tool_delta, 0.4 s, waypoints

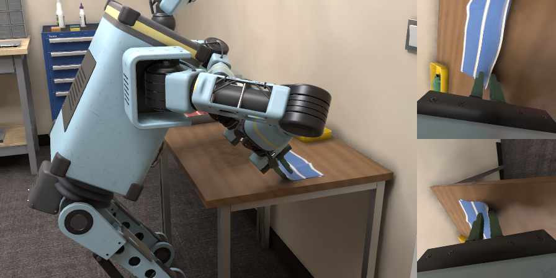R 222 580 1318, 54 77 33, -74 63 -24, 14. L 161 580 1518, 65 76 5, -73 64 -23, 14. Base. Camera 1381, 0 34 94, 100 1 0

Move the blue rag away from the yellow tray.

R500502496499500500501 L499502496499499499501 B500500500
